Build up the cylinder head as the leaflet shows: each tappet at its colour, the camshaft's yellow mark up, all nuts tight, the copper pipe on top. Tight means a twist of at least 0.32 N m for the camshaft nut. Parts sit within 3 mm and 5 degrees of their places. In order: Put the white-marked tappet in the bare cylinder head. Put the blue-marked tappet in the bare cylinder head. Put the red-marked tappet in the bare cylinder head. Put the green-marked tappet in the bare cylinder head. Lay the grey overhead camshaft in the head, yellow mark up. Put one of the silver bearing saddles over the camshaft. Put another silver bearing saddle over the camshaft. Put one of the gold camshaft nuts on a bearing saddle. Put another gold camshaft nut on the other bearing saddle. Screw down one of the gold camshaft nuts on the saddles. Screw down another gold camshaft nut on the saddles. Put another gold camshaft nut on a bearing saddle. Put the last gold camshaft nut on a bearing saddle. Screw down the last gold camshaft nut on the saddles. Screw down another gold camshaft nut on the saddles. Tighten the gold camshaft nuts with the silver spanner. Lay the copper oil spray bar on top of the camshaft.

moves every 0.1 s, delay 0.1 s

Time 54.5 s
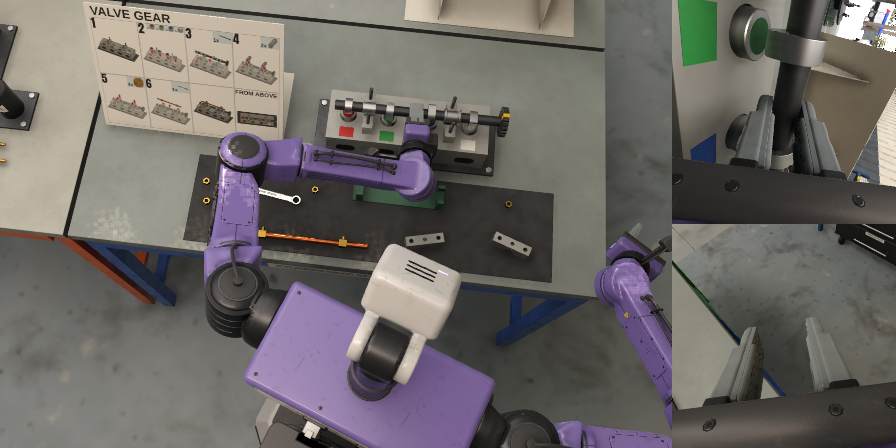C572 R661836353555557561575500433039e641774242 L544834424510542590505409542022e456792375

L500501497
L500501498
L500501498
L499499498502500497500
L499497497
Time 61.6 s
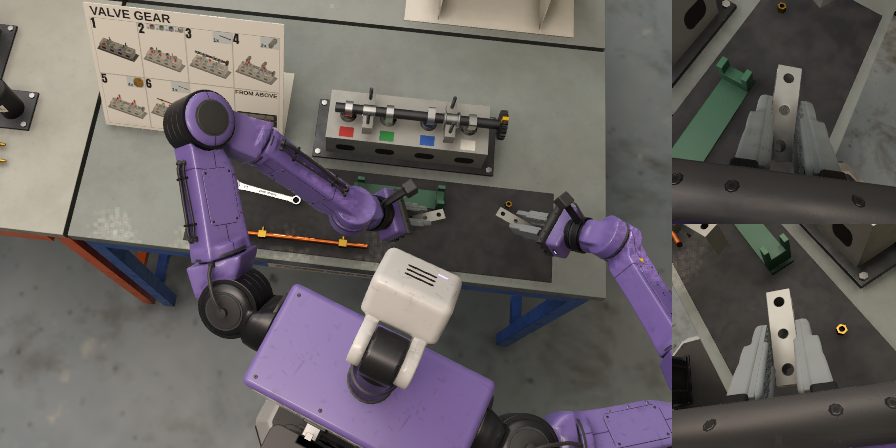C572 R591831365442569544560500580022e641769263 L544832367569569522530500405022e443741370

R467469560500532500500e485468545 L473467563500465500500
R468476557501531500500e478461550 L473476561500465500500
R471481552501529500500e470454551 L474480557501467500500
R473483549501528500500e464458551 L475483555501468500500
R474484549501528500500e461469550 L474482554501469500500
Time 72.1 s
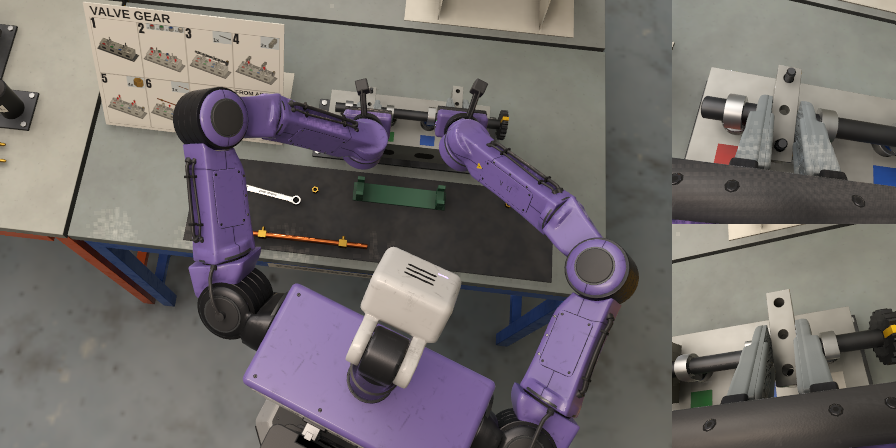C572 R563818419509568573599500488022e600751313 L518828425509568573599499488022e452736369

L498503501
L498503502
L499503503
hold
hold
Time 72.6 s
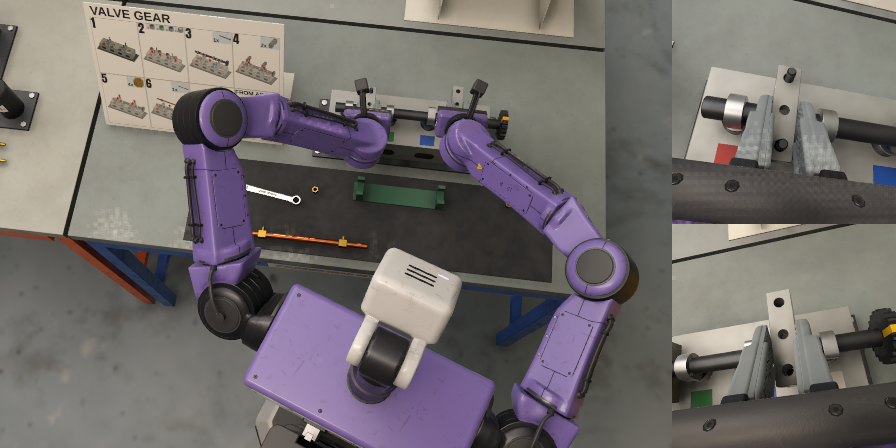C572 R563818419509568573599500488022e600751313 L518828425509568572599499488022e451736370

L500503502
L501503503
L501503502
hold
L502503501
hold
L503503500
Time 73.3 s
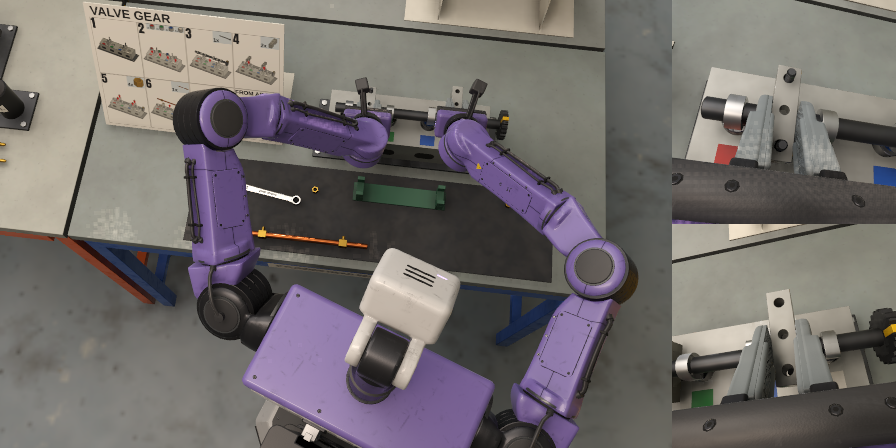C572 R563818419509568573599500488022e600751313 L518829425509568572599500488022e452736369

L502503499
L501503499
L500503498
hold
L499503497
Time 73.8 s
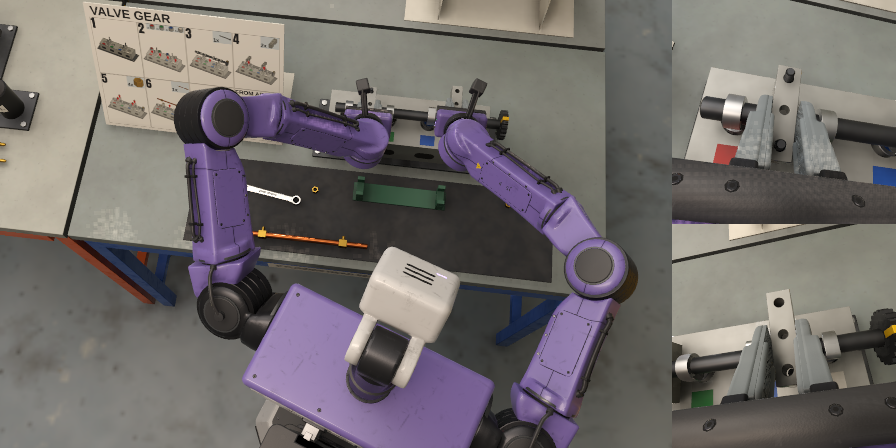C572 R563818419509568573599500488022e600751313 L518828425509568573599500488022e452736370

hold
L498503497
L497503498
L496503498
L496503499
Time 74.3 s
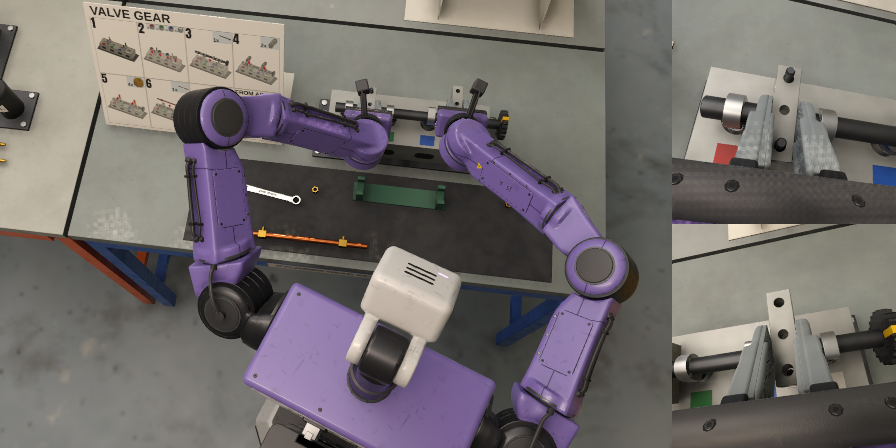C572 R563818419509568573599500488022e600751313 L518828424510568573599499488022e451736369

L495503499
L495503500
hold
L495503501
L494503503
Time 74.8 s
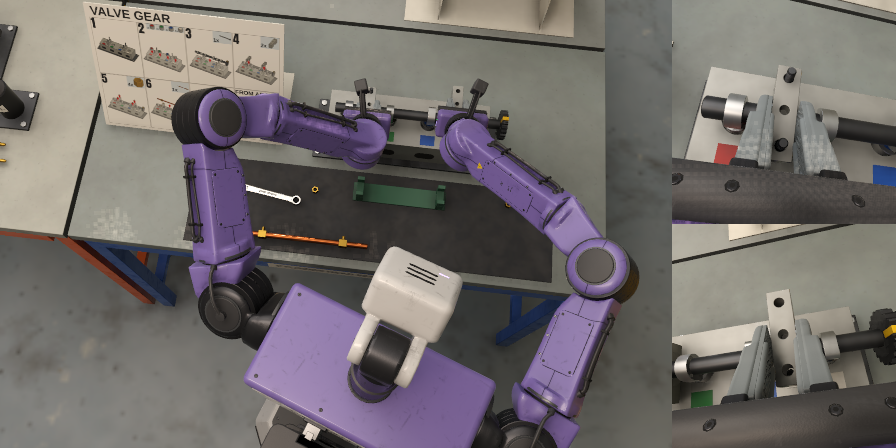C572 R563818419508568573599501488022e601751313 L518828424510568573599499488022e451736369

hold
L495503504
L496503504
L497504504501499501500
L499504503501498501500
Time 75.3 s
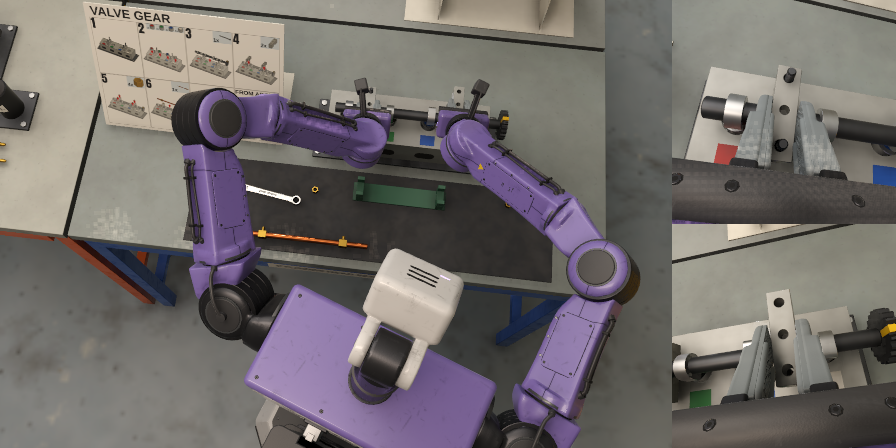C572 R563818419509568573599500488022e601751313 L518828425510568573599499488022e451736370

L499504501
L500504501
L501504500
L501504500500501500500
L501504500500502499500
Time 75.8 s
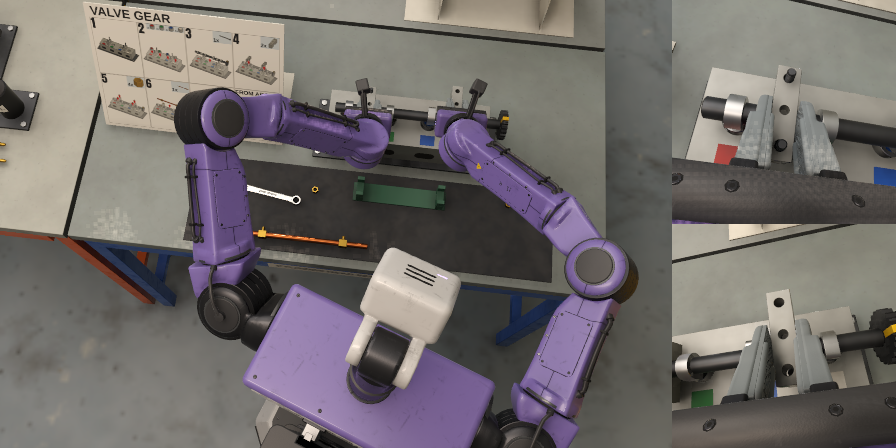C572 R563818419509568573599500488022e600751313 L518828425508568573599500489022e452736370

L501503500
L502503501
L502503501500501500500
L503503500
hold
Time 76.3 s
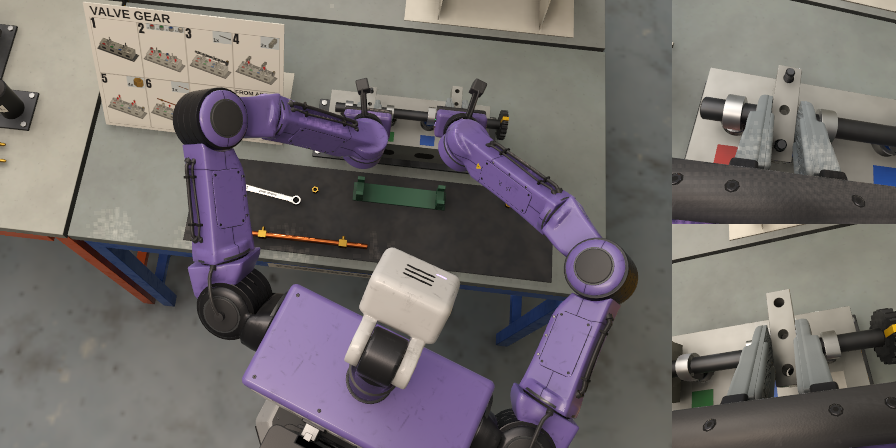C572 R563818419509568573599500488022e600751313 L518828425509568573599500487022e452736370

L505503500
hold
L506503499
L507503498
L508503497
hold
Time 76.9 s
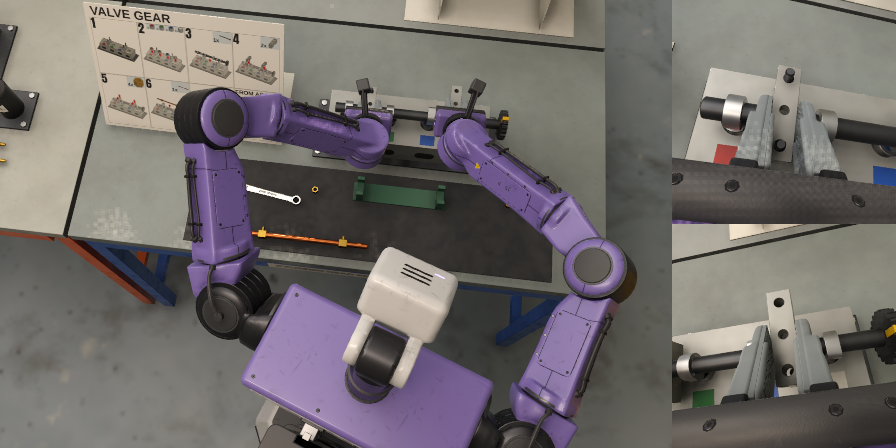C572 R562818419509568573599500488022e600751313 L518828425509568573599500488022e453736370

L504503497500501500500
L503502497
L503502497499501501500
L503502497
L503502498
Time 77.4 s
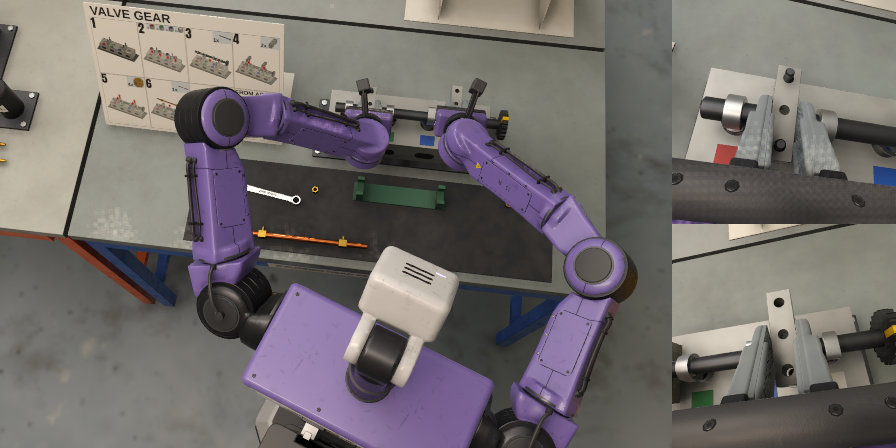C572 R563818419509568573599500488022e600751313 L518828425508568573599501488022e453736370

L502501498500500500500
L500500499500498500500
L499499499
L498500500500497500500
L498501500
L497502500
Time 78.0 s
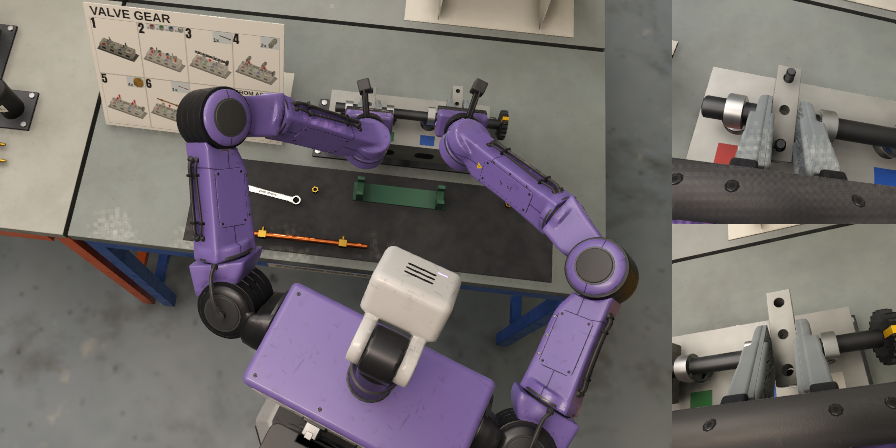C572 R563818419509568573599500488022e601751313 L518828425507568573599501490022e453736370

R500500500500499500500 L497503501500500500500
R499500500 L497504501500501500500
L498504500500503501500
L496504498500503501500
L494504496
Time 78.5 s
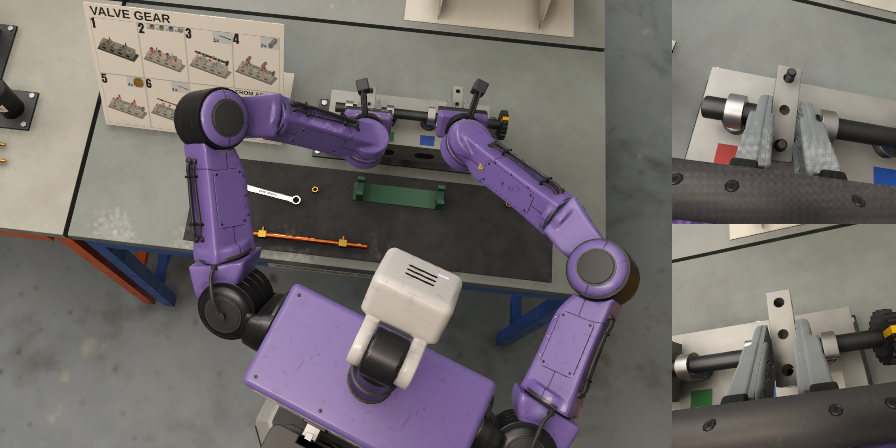C572 R563818419508568573599500489022e601751313 L518829425509568573599500488022e451736370

R500500501
L493504497
L493503498499500501500
L495504499
L496504500499500500500
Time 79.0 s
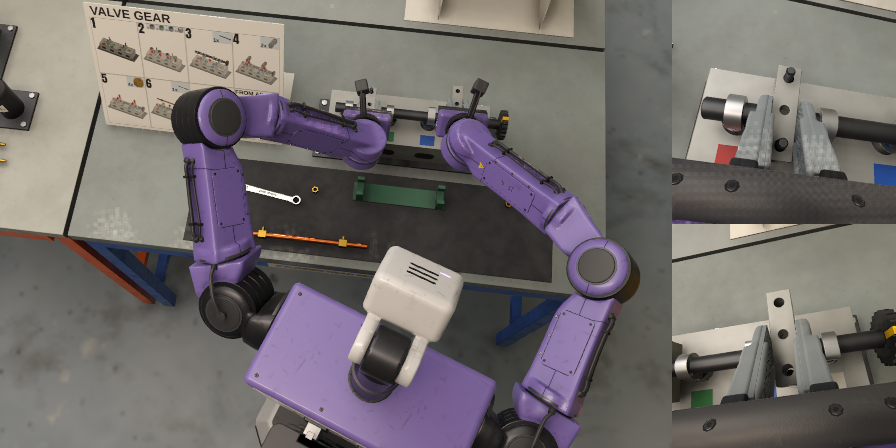C572 R563818419507568573599501489022e601751313 L518828424511568573599500486022e450736369

L498504501499499500500
L499502501
L500501502500498500500
L502500502
L502502502
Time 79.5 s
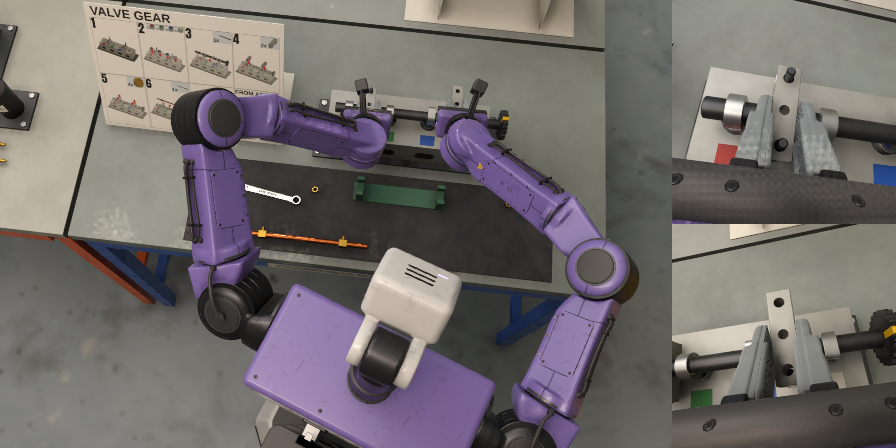C572 R563818419508568573599500489022e601751313 L518829425510568573599499488022e451736370

L503502500
L502503500
L504503500
R501500500 L507503501
L506503500
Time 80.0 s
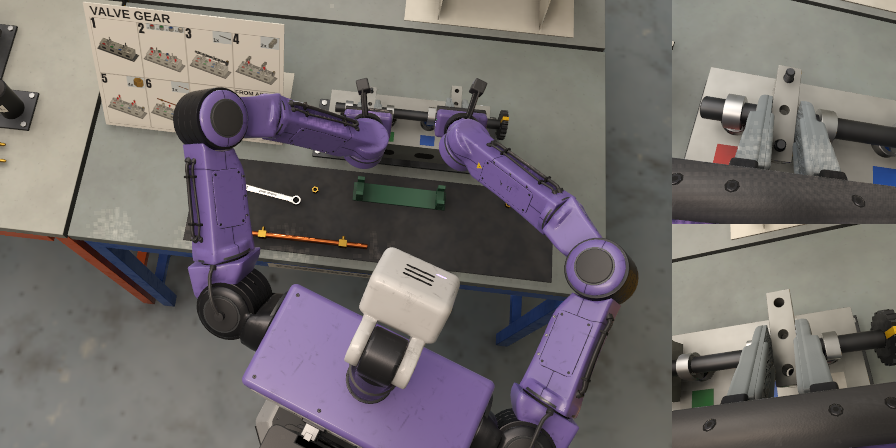C572 R562818419508568573599500489022e601751313 L518829425509568573599500488022e452736370

L505503500
R503501501 L504503500
L503502500
L501502500500501499500
L500502500
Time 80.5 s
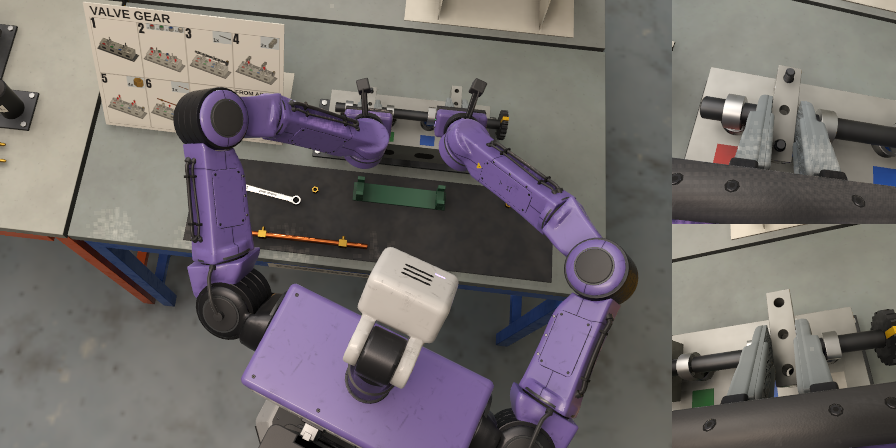C572 R563818419508568573599500489022e601751313 L518829425509568573599500488022e452736370

L498502500500502499500
R500500500 L497502500
L497503500500500500500
L497503500500498500500
L496503500
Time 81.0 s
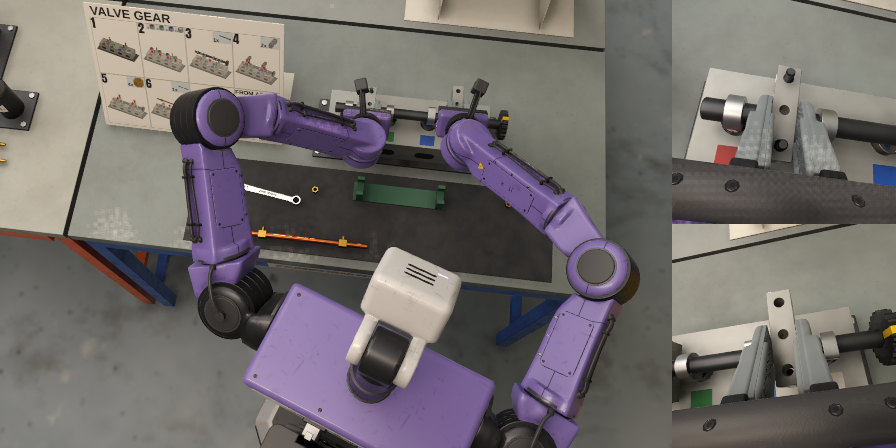C572 R563818419508568573599500489022e601751313 L518828425510568573599499487022e451736370

R499500501 L497503500500498500500
hold
L496503500
L494503499
hold
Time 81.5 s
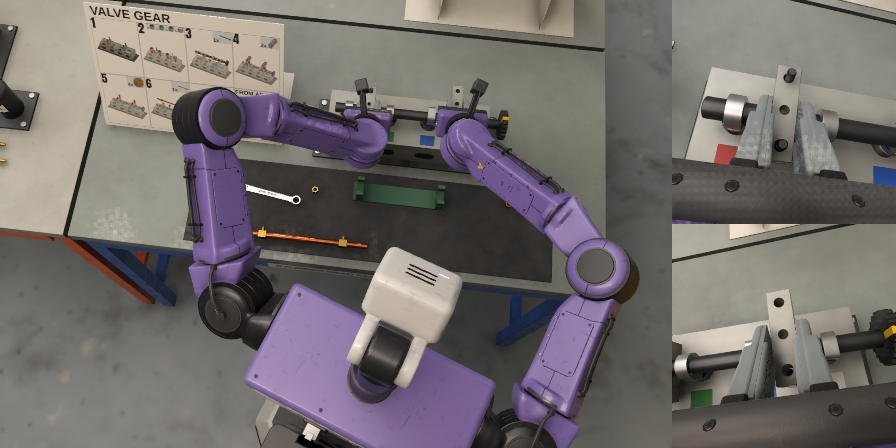C572 R563818419508568573599500489022e601751313 L518828425509568573599499488022e451736370

R500500500 L494503500
L493503500
L493504501500500501500
L495504501500501501500
L497504501500502501500
L499504501
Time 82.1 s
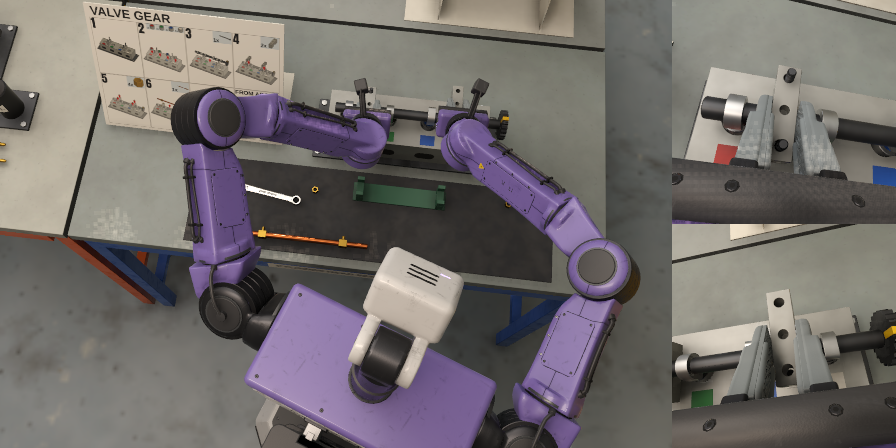C572 R563818419508568573599501489022e601751313 L518828425510568573599499487022e450737370

R499500500 L500504502
L501504502
L502504501500499500500
L502503501500498500500
hold
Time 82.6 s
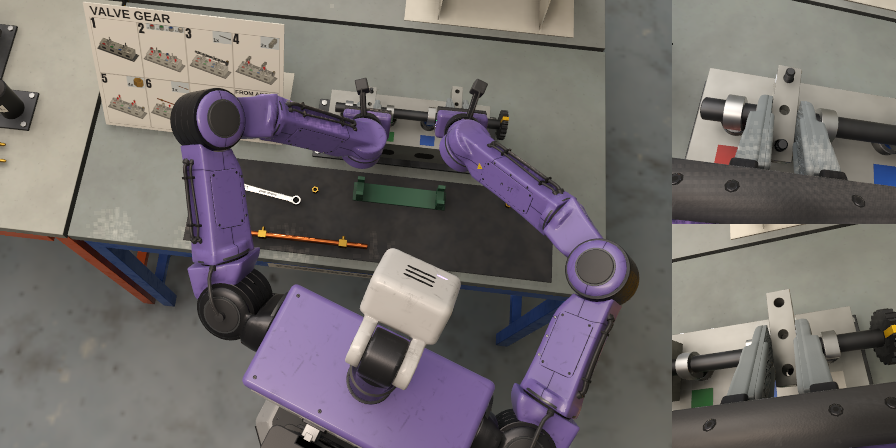C572 R562818419508568573599500489022e601751313 L518829425510568573599500487022e451737370

R501500501 L503503500
L502503501
L500503501
L500503502
hold
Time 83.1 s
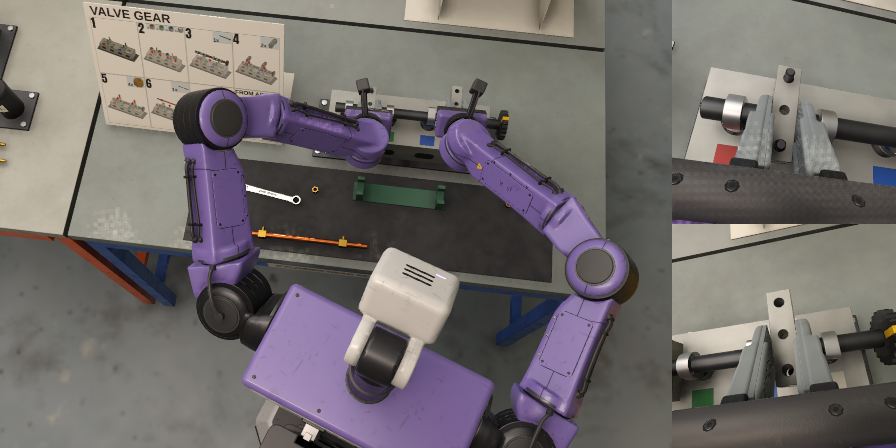C572 R563818419508568573599500489022e601751313 L518829425509568573599500488022e452736370

R500501501 L499503503
L498503504
L498503505
L498503506
L498504507
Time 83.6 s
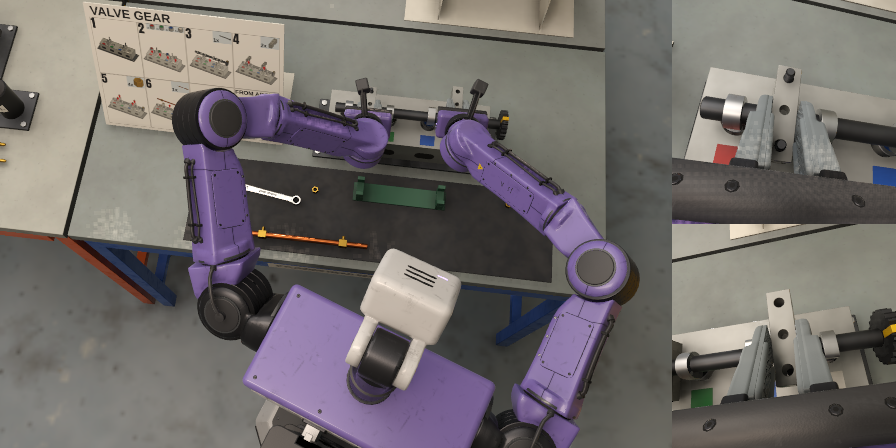C572 R563818419508568573599500489022e601751313 L518829425509568573599499488022e451737370

L497504509
hold
L497504508
L497504506
L498505504
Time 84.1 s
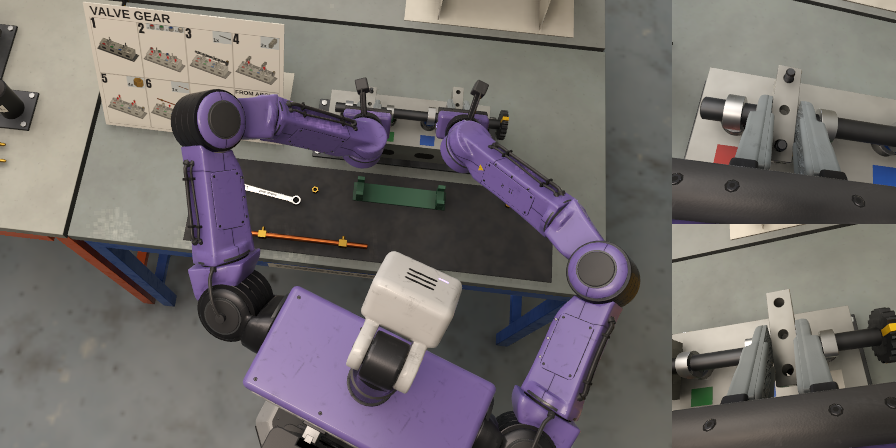C572 R563818418508568573599500489022e601751313 L518828425510568572599499487022e450737370

L498505502
L499505500500500500500
L499504498
L500504497500501500500
hold
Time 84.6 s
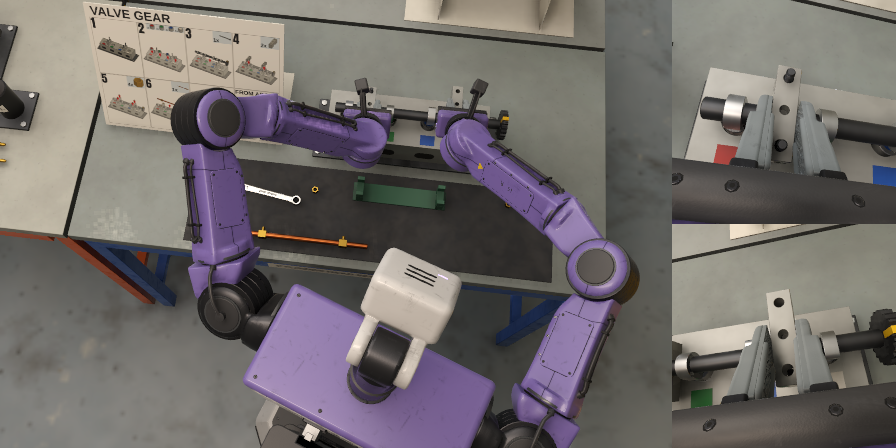C572 R563818419508568573599500489022e601751313 L518828425510568573599499487022e450737370

L500504497
hold
L500503499
hold
L501503500
hold
L502503501
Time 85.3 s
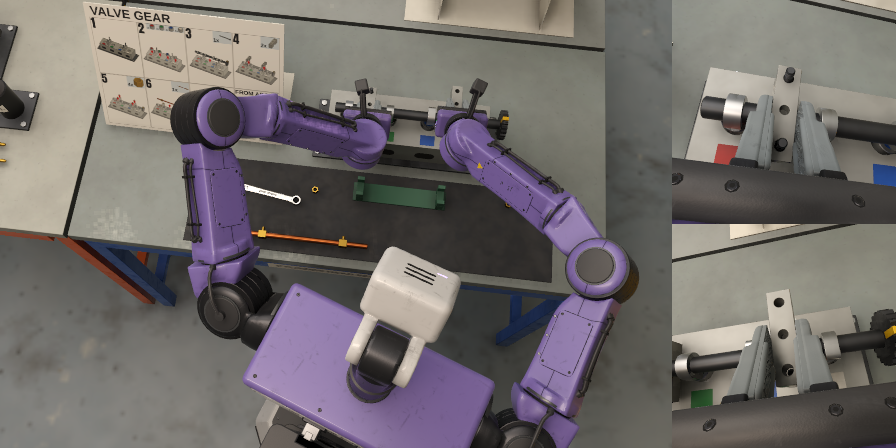C572 R563818419508568573599500489022e601751313 L518828424510568573599499487022e451737370

L503502502
L503503502
L504503503
L505503503
L506503503
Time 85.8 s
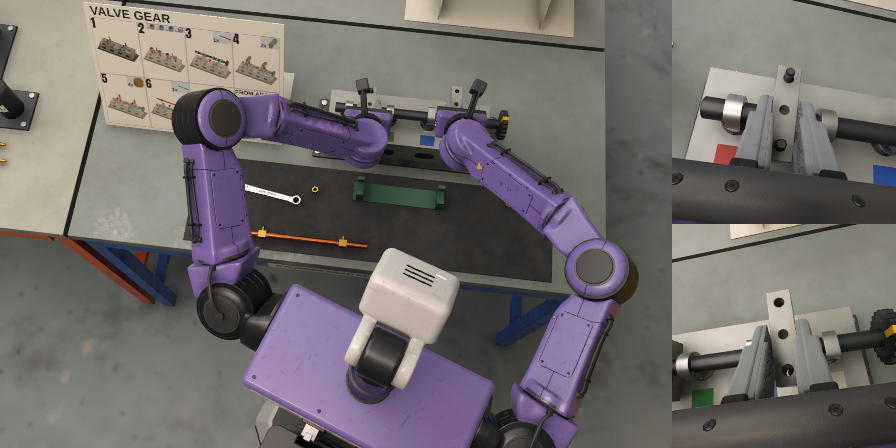C572 R563818419508568573599500489022e601751313 L518829425509568573599500488022e452737370

L507503502
L508503503
hold
L506502502500500499500
L504502502500498499500
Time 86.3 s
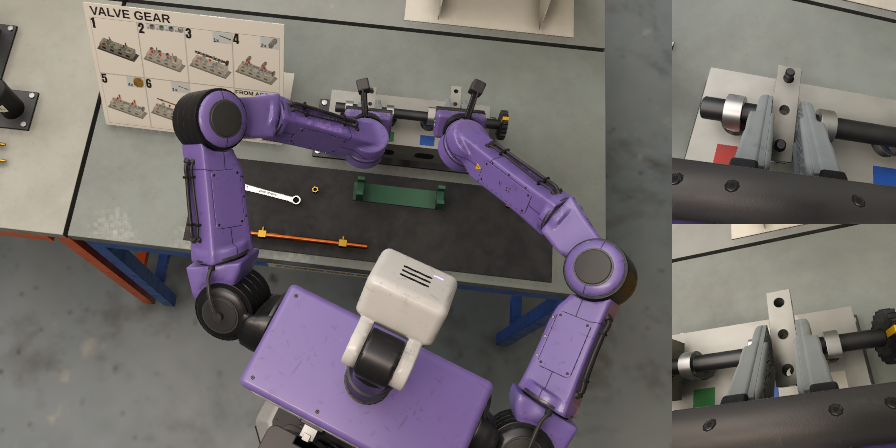C572 R562818419508568573599500489022e601751313 L518829425509568573599500488022e452737370

R504501501 L502502501500497499500
R503501501 L500502500500497499500
L498502500
L498502499500501499500
L497502499500502499500
